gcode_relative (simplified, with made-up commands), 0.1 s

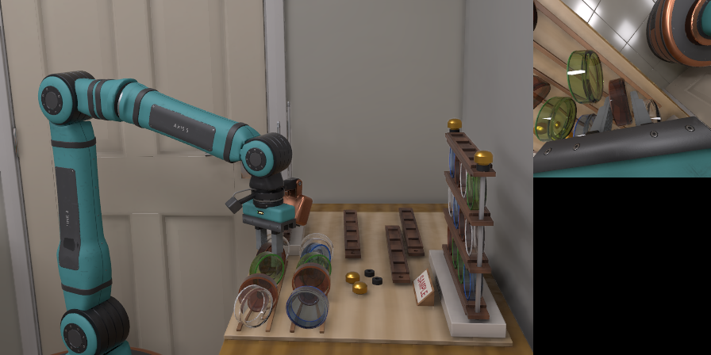R 582 -103 50, 0 0 -100, -91 41 0, 30. Camera 1047 -1423 560, -32 92 -23, 95 33 -3

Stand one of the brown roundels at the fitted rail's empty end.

G91 G1 X0.0 Y0.0 Z0.0 A0.0 B0.2 C0.0 S0.0
